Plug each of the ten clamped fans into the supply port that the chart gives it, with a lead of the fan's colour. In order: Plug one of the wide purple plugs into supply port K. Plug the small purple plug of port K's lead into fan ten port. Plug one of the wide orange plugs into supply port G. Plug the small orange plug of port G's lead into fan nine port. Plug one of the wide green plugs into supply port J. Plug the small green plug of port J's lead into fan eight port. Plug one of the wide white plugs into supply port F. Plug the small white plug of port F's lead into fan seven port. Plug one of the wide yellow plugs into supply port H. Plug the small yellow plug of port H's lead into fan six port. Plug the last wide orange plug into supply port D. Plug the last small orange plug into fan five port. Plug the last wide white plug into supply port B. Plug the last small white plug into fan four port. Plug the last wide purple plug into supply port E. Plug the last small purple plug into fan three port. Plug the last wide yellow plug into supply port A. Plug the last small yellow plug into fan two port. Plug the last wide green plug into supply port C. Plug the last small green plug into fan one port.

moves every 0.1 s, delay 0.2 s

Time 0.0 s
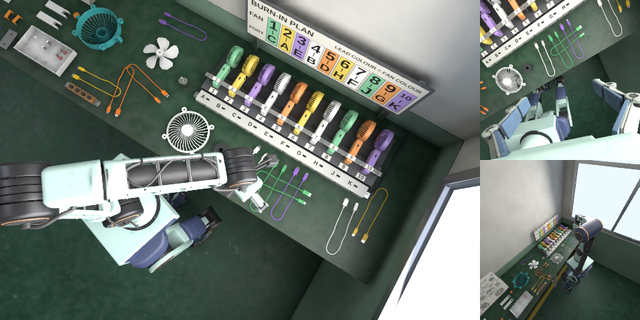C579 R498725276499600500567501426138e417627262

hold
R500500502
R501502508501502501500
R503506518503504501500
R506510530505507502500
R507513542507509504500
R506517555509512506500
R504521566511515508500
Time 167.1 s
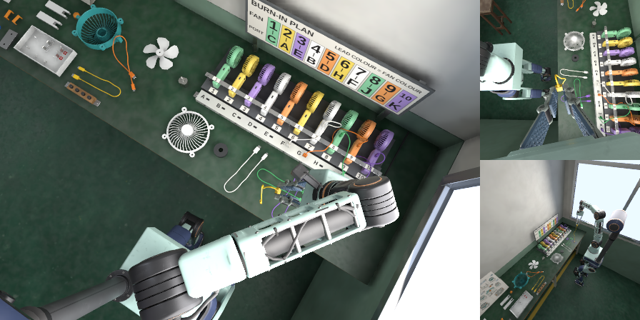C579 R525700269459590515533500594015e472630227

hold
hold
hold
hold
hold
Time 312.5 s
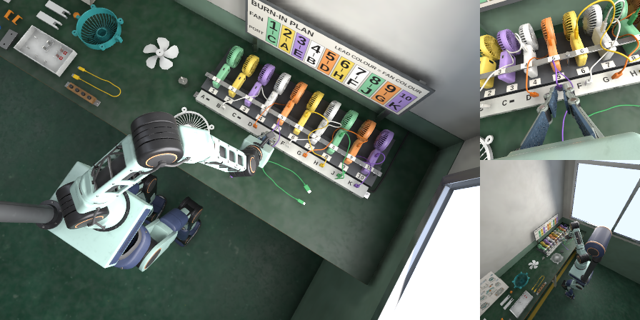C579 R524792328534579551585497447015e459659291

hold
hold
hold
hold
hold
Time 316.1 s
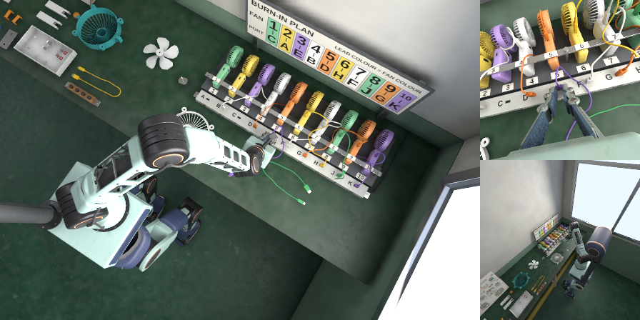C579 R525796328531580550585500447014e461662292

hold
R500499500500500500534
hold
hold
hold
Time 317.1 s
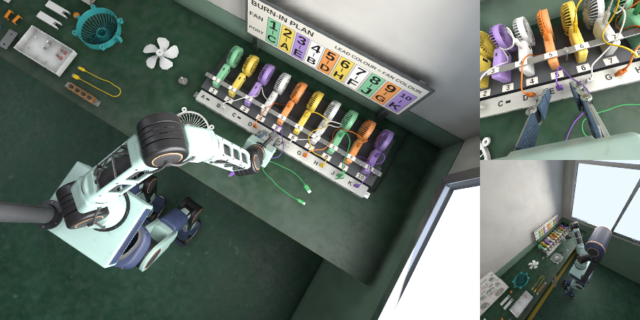C579 R525794328531581550585500447049e460660291

R479468478498508511500
R471477473496512519500e471476501
R464491471495515526500e480488513
R462501473493515530500e491500520
R463503474488510532500e500511527
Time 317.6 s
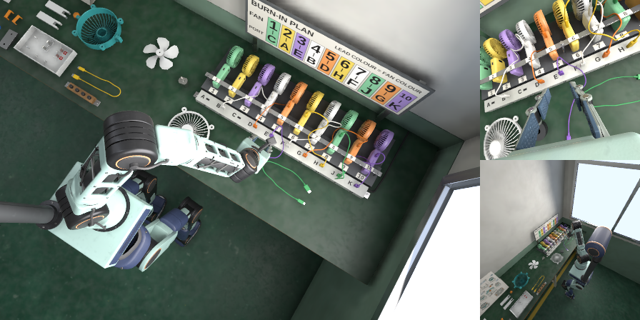C579 R512781316518589542573517433049e447648290

R468503480481502531500
R475503486473494529500
R482503492468489526500
R485502494466487524500
R486501496465487523500e512562548
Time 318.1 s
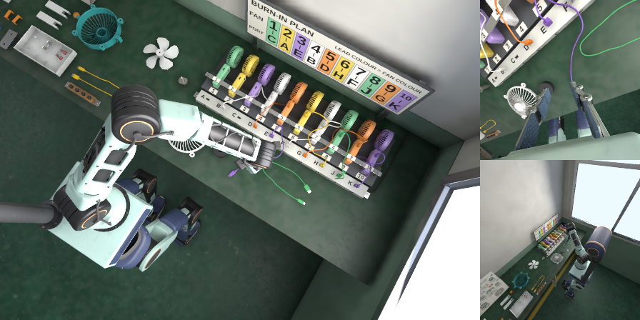C579 R497782307469595505560523423049e450660309

R487500497466489522500e512569542
R489505497468491520500
R491516496472493516500
R494522496480496511500
R498521497490498506500
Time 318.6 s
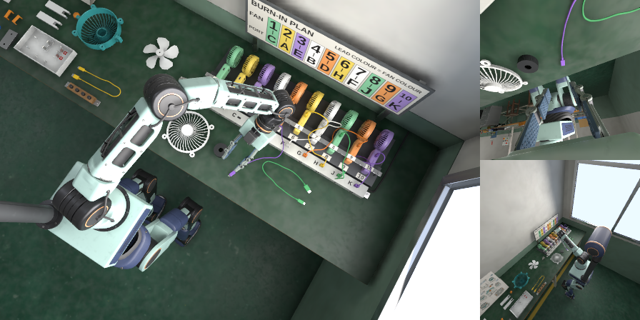C579 R491784305443563448569502428049e456695327

R500517497
R501511498
R500506499
R500502500
hold
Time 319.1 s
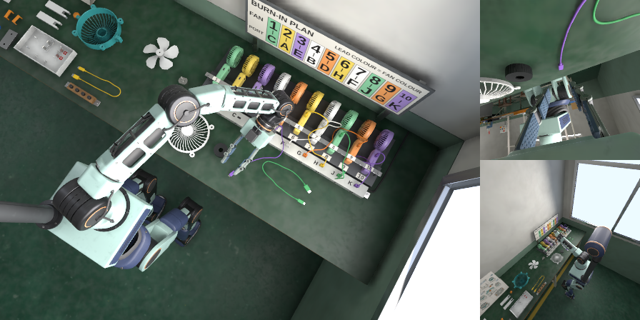C579 R491791304441555441570500429049e459706328

hold
hold
hold
R504509495500505500481
R508519490500510500500
R508524490500509501500
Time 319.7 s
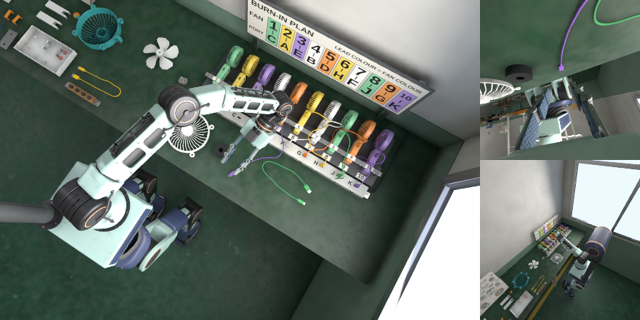C579 R491793303440555443569500427046e460708326

R504522495500505500500
R501517499
R500511500
R500507500
R500504500
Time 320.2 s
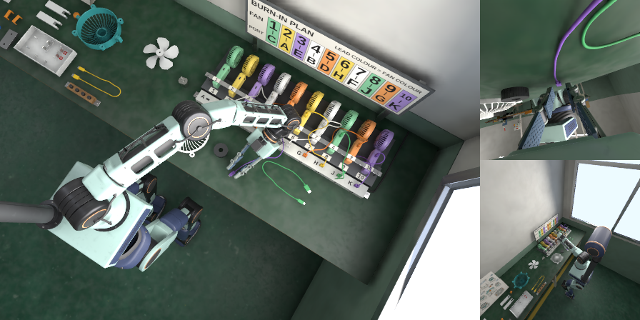C579 R493803301435555448562500421030e466718321

hold
hold
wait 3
R500500500500501500470
hold
hold
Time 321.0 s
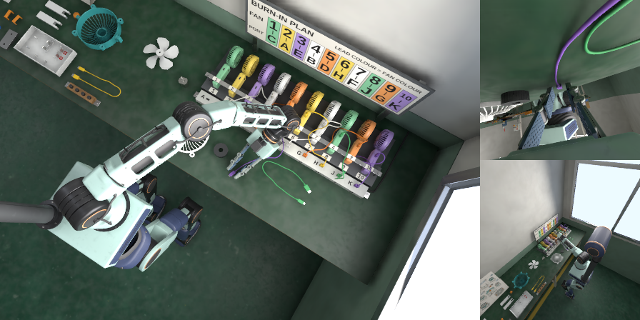C579 R493804301435555448562500421030e466718320

hold
hold
hold
hold
hold
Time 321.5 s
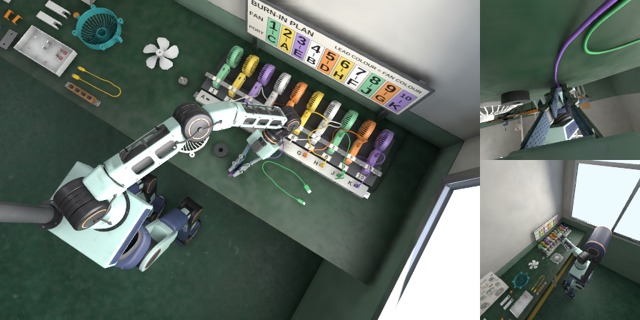C579 R493804301434555449561500421011e467718320

R500492499
R501478499
R502464501502501499500
R502455505504503497500e492459504
R502450513507508493500e490449501
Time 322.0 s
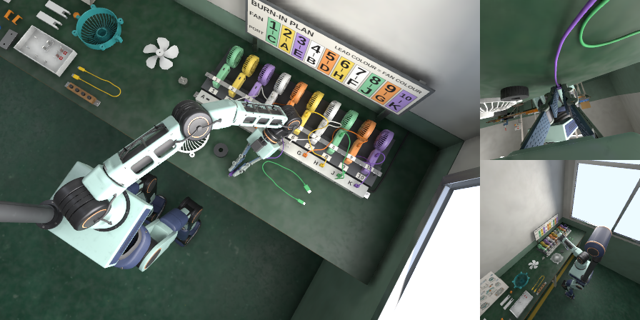C579 R494798300434556449561500421011e466711321

R503449522511513488500e486440496
R505448530514517484500e479433492
R505448535515520480500
R505448538515521478500
R506448538514522476500
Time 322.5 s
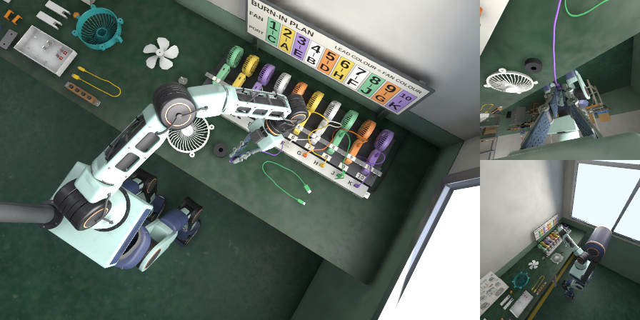C579 R496770311441577476543505410011e455677319

R506448538512523475500
R506448537509524475500e439448485
R508449541506525473500e434456487
R509456544503526471500e435468491
R513472547498526472500e443487508
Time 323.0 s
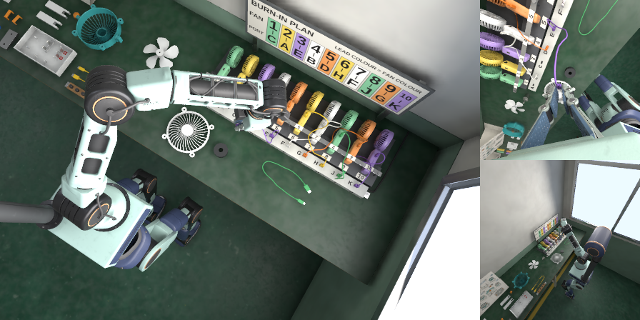C579 R499743332482598513505514401011e425646311

R518489553493527473500e453513536
R522507556488526475500
R523522555485523479500
R520533550485519483500
R516541543486514487500
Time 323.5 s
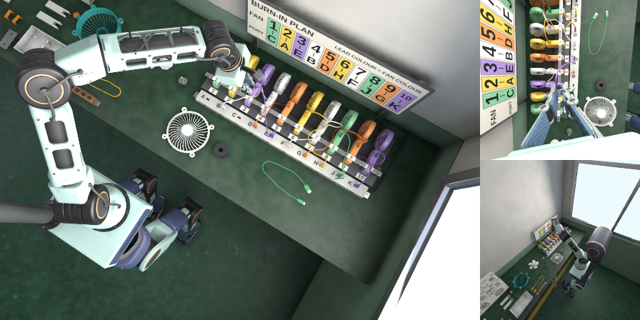C579 R508735358533594498465510407011e404657331

R508545531490510492500
R501549521494506496500
R496548513497503498500
R492546509
R491542506e494524509
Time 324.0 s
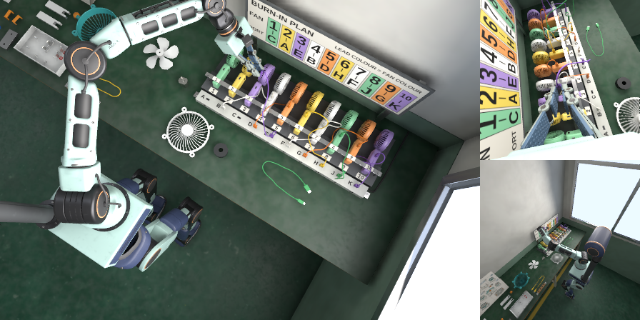C579 R513757377546584471446500416011e408687349

R493539503e494522507
R496532502e498517505
R498524501e500512503
R499515501e501508502
R499510500e501504501
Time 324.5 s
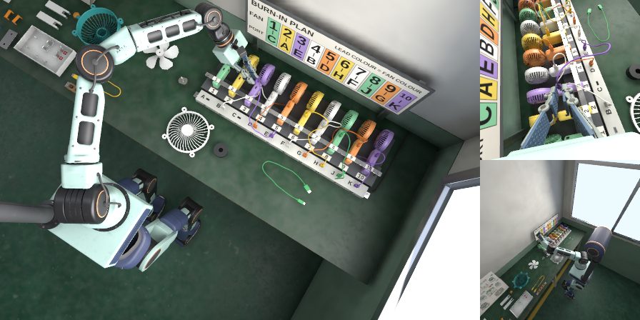C579 R509777379546584471446500416011e406698352

R500505500
hold
R500501500
hold
hold
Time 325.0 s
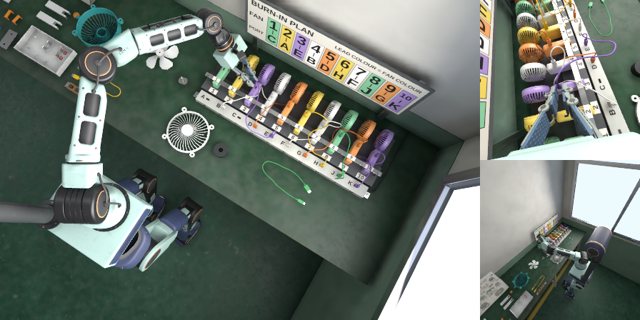C579 R509781379546584471446500416011e406699352

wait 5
R500502500499500497500
R501505501499500495500
R502506500
R503506498
R502504498
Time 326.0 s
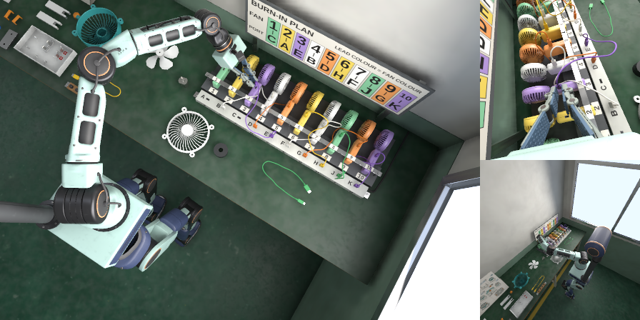C579 R509782379549582470446502416011e404702353

R501505499
R500507499
R500510499
R501513499
R501516499
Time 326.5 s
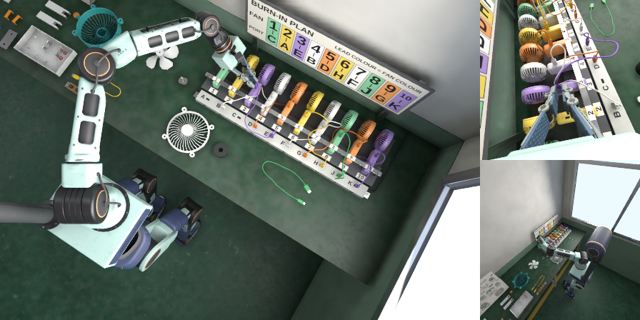C579 R509783379550581470446502416011e404702353

hold
hold
R501505499
R501500499
R501498499500500501500
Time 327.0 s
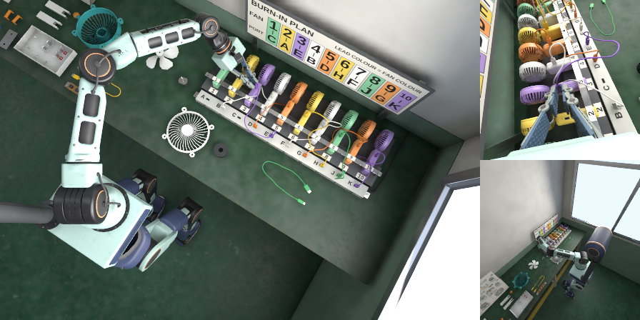C579 R509784379551581470446502416011e404703353

hold
hold
R501499499500500500518
hold
hold
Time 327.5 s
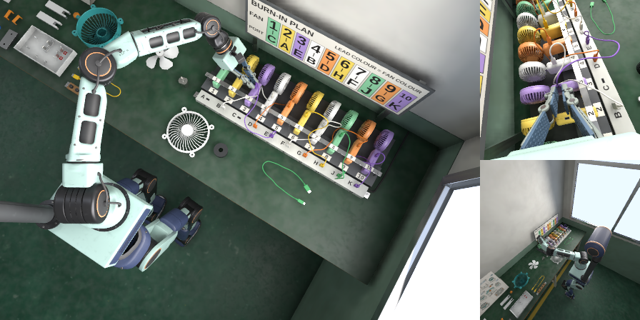C579 R510784379549582470446502416011e405702353

hold
hold
hold
R498492501
R495478503
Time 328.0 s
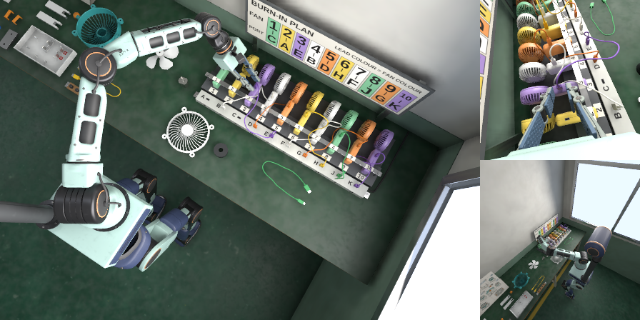C579 R510784379549582470446502416029e405702353

R490466505501499501500
R485461507503498503500
R474466510508495509500
R459476513515490518500
R448487515519485524500e499435470
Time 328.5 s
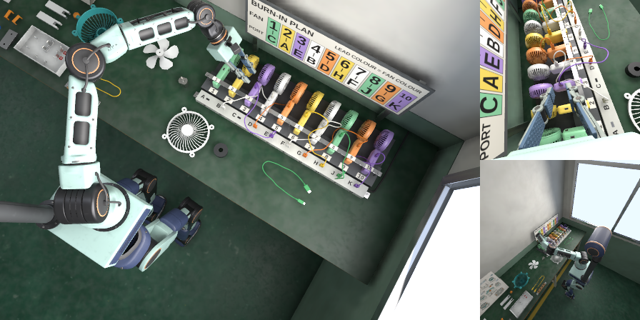C579 R503768382545586477450504414029e400688350

R446494515519483527500e512444467
R443498516518482530500e526454466
R440498515517481531500e533468471
R436499513515482531500e532482479
R435502509511485530500e527494489
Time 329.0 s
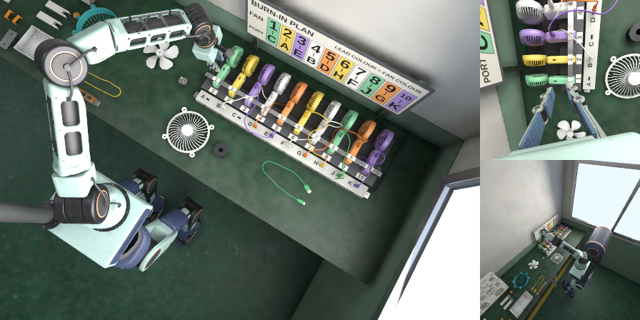C579 R472764390498599517474516405029e407660333

R434506505508489528500
R435510500505493525500
R435513496502498522500
R436516492499502518500
R438518489497505516500e491500503
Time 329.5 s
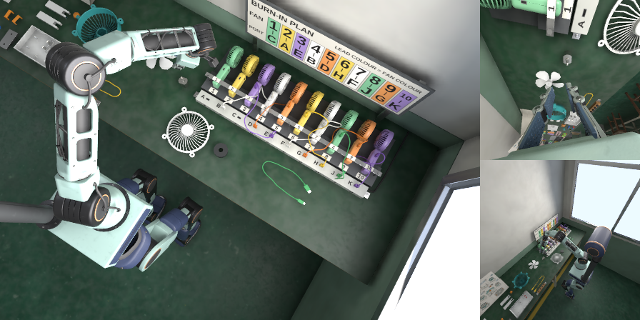C579 R438768392451584526481519404029e415658330

R439518488497507514500
R439519488497507514500
R440519488497507514500
R445517489497507512500
R451515490498507511500
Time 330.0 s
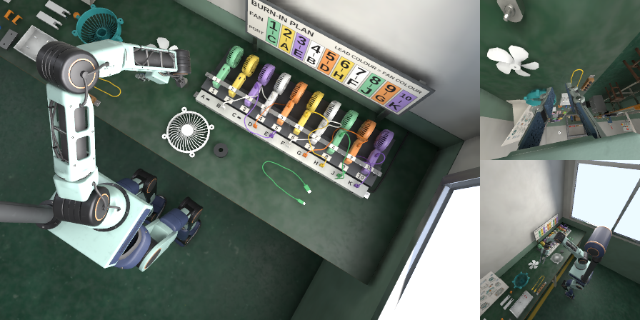C579 R404777386434569529466507406029e411658331

R463511492499505508500e495506506
R476508495499504506500e496506505
R485504497500502504500e498504503
R494502499
R499500500
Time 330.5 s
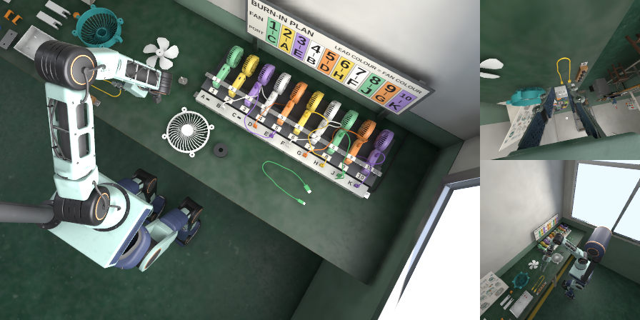C579 R386783382428561534457500410029e409660333

hold
hold
B500502500
B499505500
B497510500
B496516500
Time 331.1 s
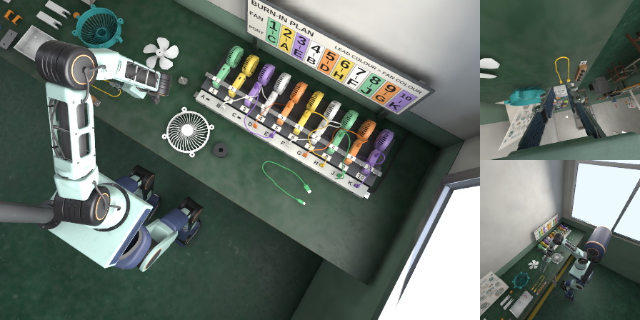C579 R386782382428560534458500409029e408660334

B495522500
B494526501
B493530501
B493532500
B492535500
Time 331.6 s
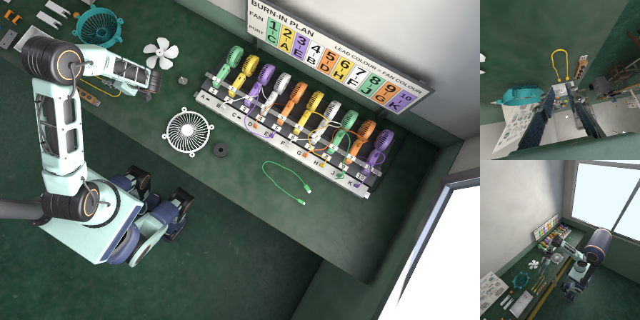C579 R375783386428560534458500409029e396661338

B492536500
B492536501
B492535501
B492534500
B492533500
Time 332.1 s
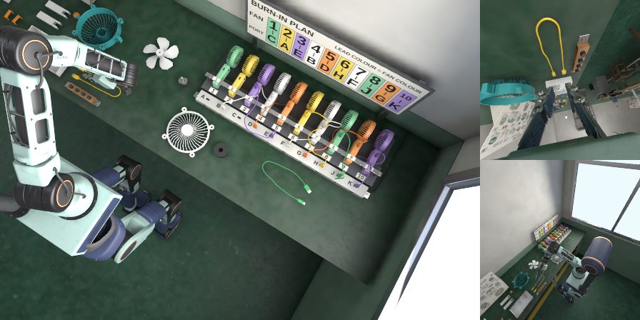C579 R356783392428560534458500409029e377660344

B493530500
B494526500
B495522500
B496517501
B497512501
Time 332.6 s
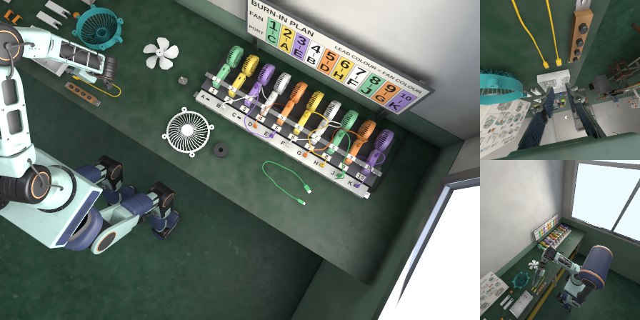C579 R340783398428560534458500409029e362660349

B498506500
hold
hold
hold
hold
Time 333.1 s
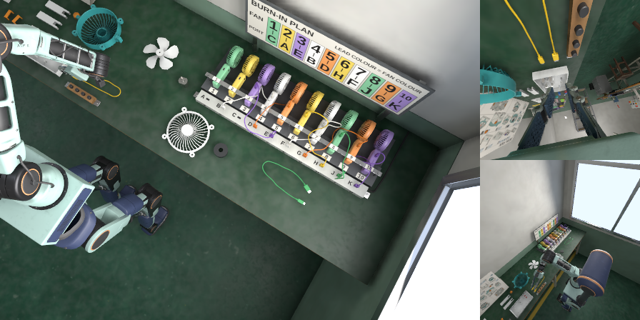C579 R336783399428560534458500409029e359660350

R500511499
R500520498500501500500
R501520499
R501513499500501500500
R500508500
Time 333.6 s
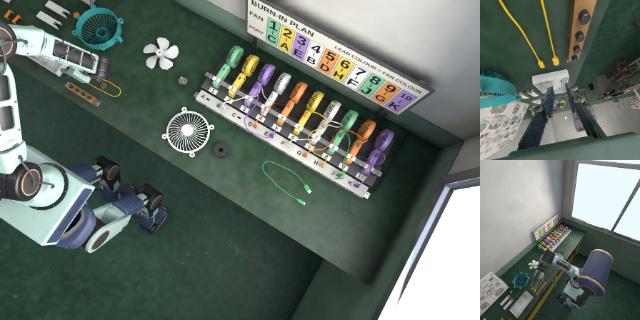C579 R336788398428560534457500410029e361665353

R500505500
hold
hold
hold
hold
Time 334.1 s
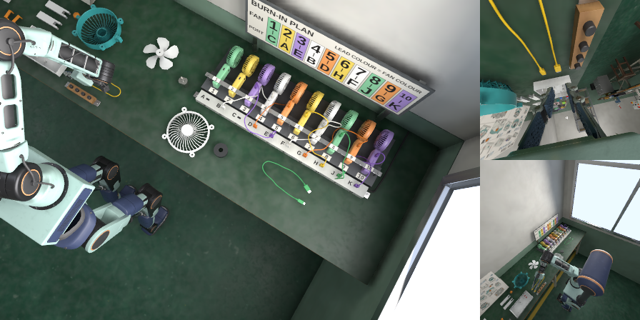C579 R336791398428560534457500410029e361667355

hold
R499515497501503501494
R498528494501505502500
R499529495501504502500
R500521498e504521511
R501514499
R500507500
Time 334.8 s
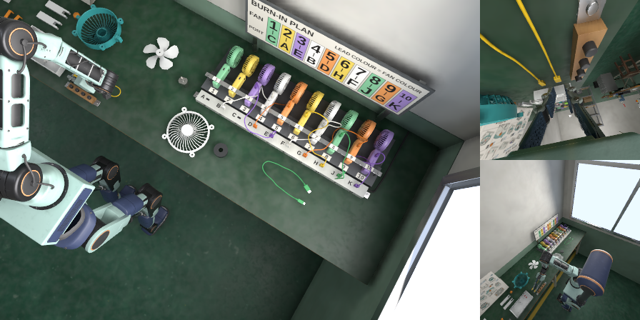C579 R336801397428558539452500412023e365676360

R500503499
hold
hold
hold
hold
